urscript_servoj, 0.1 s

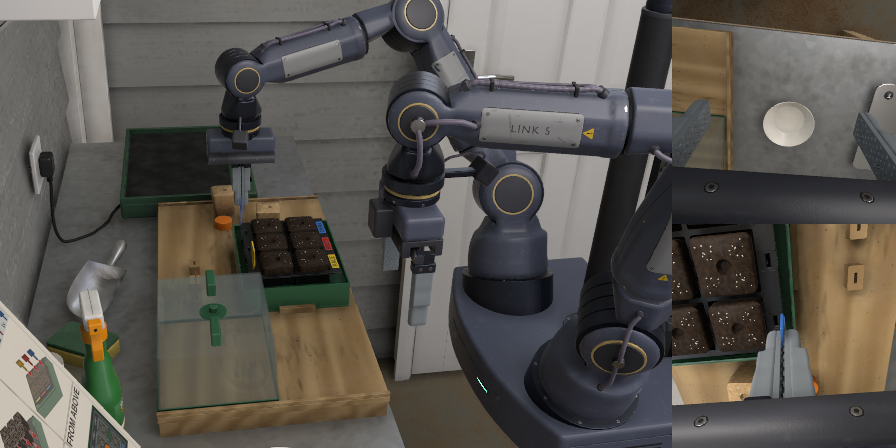R joints 13 29 20 78 -31 78 103, 520 -276 172, 1 0 -100, 100 -1 1, 1. L joints -26 3 -10 93 -19 90 18, 375 215 289, 0 0 -100, 0 100 0, 110. Torso joints 523. Camera 640 1012 822, -19 -86 -48, -98 20 4
servoj([0.2331, 0.5010, 0.3530, 1.3643, -0.5343, 1.3558, 1.7957]) # right
rq_move(253) # right
servoj([-0.4563, 0.0531, -0.1668, 1.6251, -0.3258, 1.5690, 0.3072]) # left
rq_move(0) # left
set_torso([0.523])

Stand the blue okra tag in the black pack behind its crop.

servoj([0.2537, 0.4720, 0.3495, 1.3924, -0.5237, 1.3529, 1.7751]) # right
rq_move(255) # right
servoj([-0.4561, 0.0542, -0.1670, 1.6243, -0.3264, 1.5682, 0.3071]) # left
